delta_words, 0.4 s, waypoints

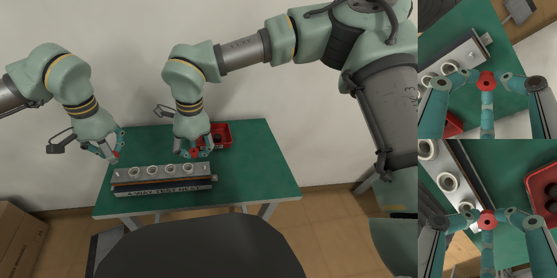R -42 396 332, 0 100 0, 78 0 62, 23, tips 0 -19 146, 17 9 146, -17 10 146. L -267 391 316, 0 100 1, -100 0 -7, 22, tips 0 18 146, 17 -10 146, -16 -10 146. Base. Camera 502, 0 72 69, 100 0 0

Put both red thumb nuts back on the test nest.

R right 15 up 13 near 14 ccw 21 close 14t500516492i481487488m520489488 L right 11 up 13 near 31 tipaway 0 close 15t500485493i478514486m520509489 B500500500
